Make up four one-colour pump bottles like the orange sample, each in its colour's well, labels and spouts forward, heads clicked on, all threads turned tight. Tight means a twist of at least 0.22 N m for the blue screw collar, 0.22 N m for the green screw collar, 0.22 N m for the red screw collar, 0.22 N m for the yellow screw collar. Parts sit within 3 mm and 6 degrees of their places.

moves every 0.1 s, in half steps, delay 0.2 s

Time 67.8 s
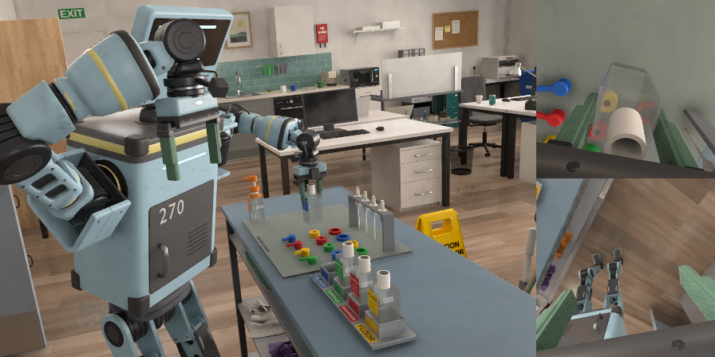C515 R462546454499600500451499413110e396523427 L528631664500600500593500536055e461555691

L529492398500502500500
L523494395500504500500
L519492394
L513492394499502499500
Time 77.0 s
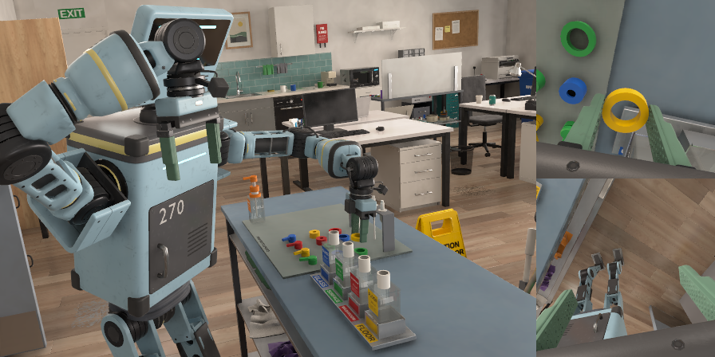C515 R461546454499600500451499413110e396523427 L555638586492600498528501404045e518575655

L500468391
L500468391497500503500
L500468391497500503500
L500468391499500504500e519486400
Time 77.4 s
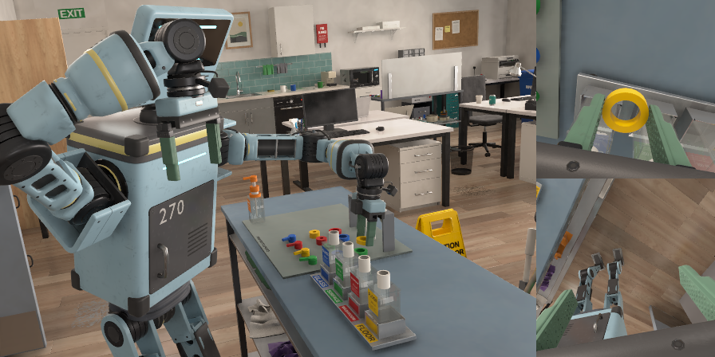C515 R462546454499600500451499413110e396523427 L554631562488599497528501404045e527576636

L500468391499500504500e513482394
L500468391499500504500
L500472391498500506500
L500472391
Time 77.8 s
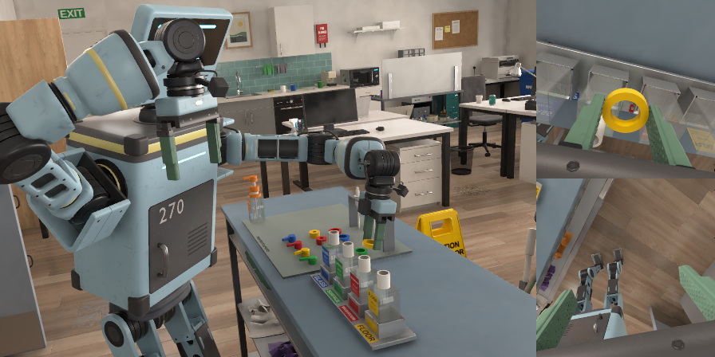C515 R462546454499600500451499413110e396523427 L555624538485599496528501404045e532573614

L499474390497500503500
L496484395
L494496407499500501500
L495506424499500501500
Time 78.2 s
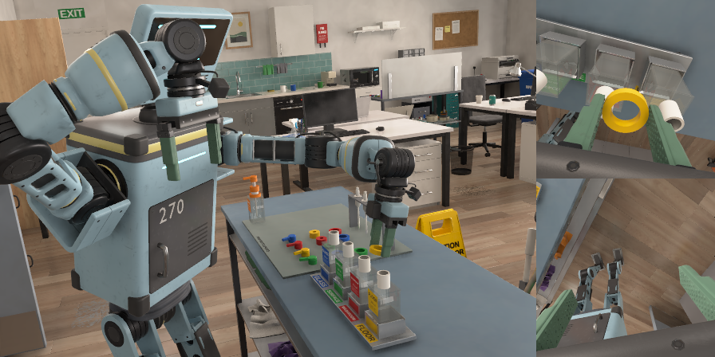C515 R462546454499600500451499413110e396523427 L554618514480598495528501404045e529570588

L495516451499500501500
L497520476
hold
L501504499
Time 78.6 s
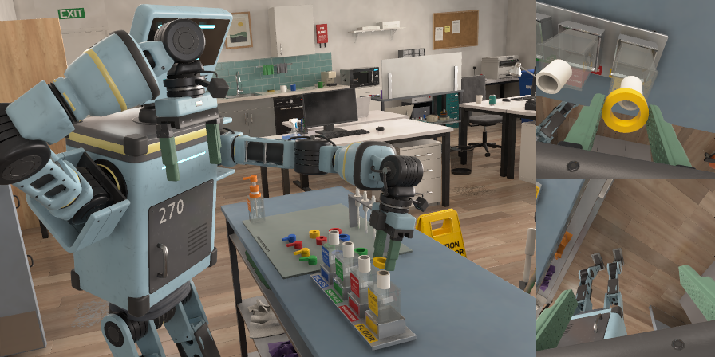C515 R461546453499600500451499413110e396523427 L552620500479598495528501404045e521568568

hold
hold
hold
hold
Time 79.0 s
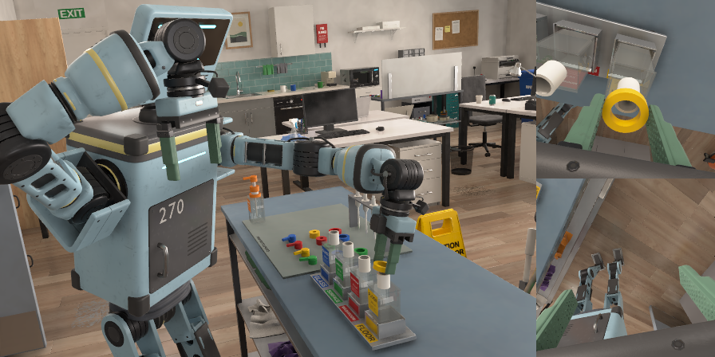C515 R462546454499600500451499413110e396523427 L553621500479598494528501404045e520569566

L501502501499500501500
L503504500
L501506499
L500506497
L497506497
